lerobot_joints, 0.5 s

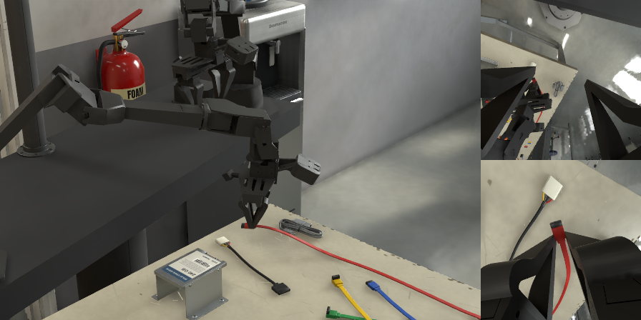R joints 46 48 54 5 80 20, 434 -65 54, -7 4 -100, -42 91 6, 13. L joints 65 37 38 -4 105 60, 289 6 235, 5 4 -100, 7 100 4, 66. Camera 1075 -1119 727, -49 77 -41, 85 53 -1
{"right_j1.pos": 45.6, "right_j2.pos": 47.8, "right_j3.pos": 53.9, "right_j4.pos": 4.6, "right_j5.pos": 79.9, "right_j6.pos": 19.8, "right_grip.pos": 20, "left_j1.pos": 65.1, "left_j2.pos": 37.4, "left_j3.pos": 37.9, "left_j4.pos": -3.7, "left_j5.pos": 105.3, "left_j6.pos": 60.0, "left_grip.pos": 100}

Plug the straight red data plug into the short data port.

{"right_j1.pos": 42.9, "right_j2.pos": 45.7, "right_j3.pos": 57.4, "right_j4.pos": 2.5, "right_j5.pos": 80.1, "right_j6.pos": -1.6, "right_grip.pos": 5, "left_j1.pos": 65.1, "left_j2.pos": 37.4, "left_j3.pos": 37.9, "left_j4.pos": -3.7, "left_j5.pos": 105.3, "left_j6.pos": 60.0, "left_grip.pos": 100}
